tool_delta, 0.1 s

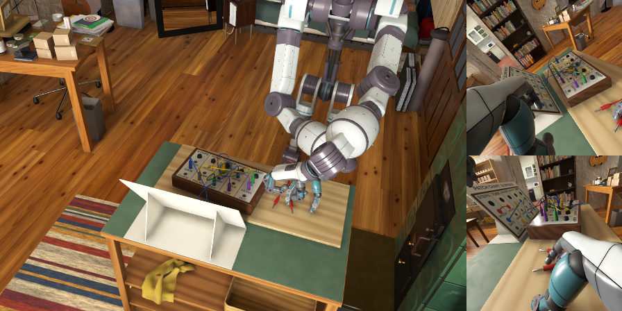R 320 1211 1106, -25 73 -63, -93 0 37, 49, tips 21 10 153, 22 106 154, 9 54 93. L 210 1000 955, 0 100 0, 93 0 -37, 35, tips 23 -20 140, 23 -96 141, 9 -54 93. Base. Camera 2044, 3 66 75, 100 -4 0

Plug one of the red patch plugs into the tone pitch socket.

R498472500501499501499t500500500i500499500m500500500 L500500501500500500501t499500500i500500500m500500500 B500500500
